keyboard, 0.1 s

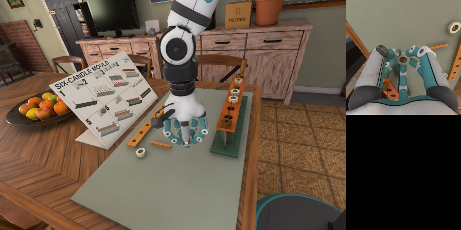R -1 328 362, -1 100 0, 3 0 100, 27, tips 0 -22 146, 20 -6 146, 12 17 146, -13 17 146, -20 -7 146. Base. Camera 455, -7 56 83, 99 12 0

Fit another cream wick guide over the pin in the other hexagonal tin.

> d17 r10 w10 q2 x15 middle 0 -1 -1
